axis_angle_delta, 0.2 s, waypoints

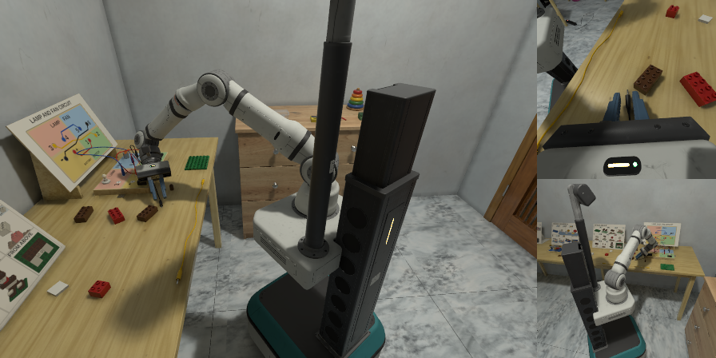R 409 420 34, -75 16 -64, 21 98 0, 21. Base. Camera -446 601 567, 68 -53 -51, -61 -79 0

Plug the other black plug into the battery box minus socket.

position: 0.1 0.1 -1.3; rotation: 0.01 0.00 -1.00 0.5
base: 0.0 0.0 0.0
